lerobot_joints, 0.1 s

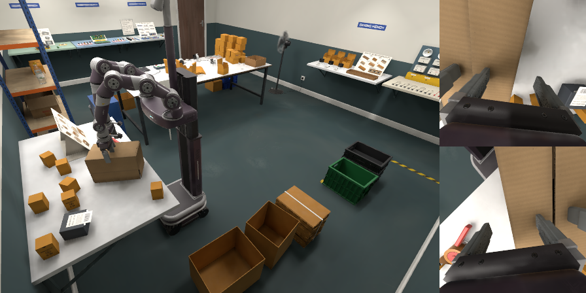R joints -14 51 8 112 22 15 21, 380 -84 972, -11 7 -99, 47 88 1, 94. L joints -17 51 14 94 2 21 -13, 452 64 974, -1 -1 -100, 47 88 -2, 94. Torso joints 878. Base. Camera 598 1332 1854, -51 -63 -59, -79 61 3
{"right_j1.pos": -14.4, "right_j2.pos": 50.8, "right_j3.pos": 7.6, "right_j4.pos": 112.4, "right_j5.pos": 21.9, "right_j6.pos": 15.4, "right_j7.pos": 20.7, "right_grip.pos": 100, "left_j1.pos": -17.2, "left_j2.pos": 50.7, "left_j3.pos": 14.0, "left_j4.pos": 94.1, "left_j5.pos": 2.2, "left_j6.pos": 21.5, "left_j7.pos": -12.7, "left_grip.pos": 100, "t1.pos": 877.6, "forward.pos": 0.0, "left.pos": 0.0, "turn_left.pos": 0.0}

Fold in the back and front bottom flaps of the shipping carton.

{"right_j1.pos": -14.8, "right_j2.pos": 45.1, "right_j3.pos": 5.3, "right_j4.pos": 116.1, "right_j5.pos": 14.8, "right_j6.pos": 19.9, "right_j7.pos": 28.5, "right_grip.pos": 100, "left_j1.pos": -17.5, "left_j2.pos": 44.9, "left_j3.pos": 13.1, "left_j4.pos": 97.4, "left_j5.pos": 0.0, "left_j6.pos": 24.8, "left_j7.pos": -10.4, "left_grip.pos": 100, "t1.pos": 877.4, "forward.pos": 0.0, "left.pos": 0.0, "turn_left.pos": 0.0}
